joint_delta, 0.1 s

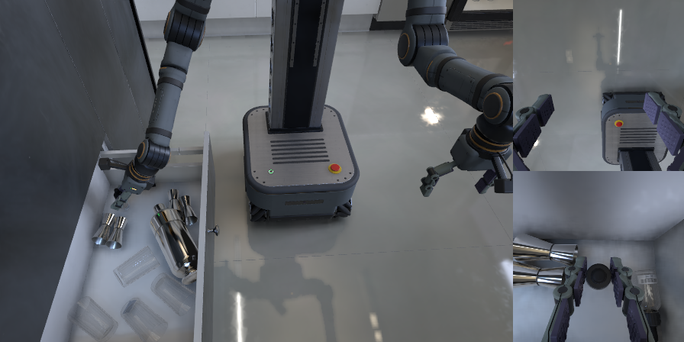R joints -2 26 56 -15 -56 -80, 337 -576 53, 0 -62 -79, -100 0 0, 30. L joints 23 0 86 0 -109 0, 532 216 281, 0 0 -100, 0 -100 0, 106. Torso joints 506. Camera 941 -218 860, -65 4 -76, 6 100 0

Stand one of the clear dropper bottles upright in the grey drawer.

R503498494497503501496
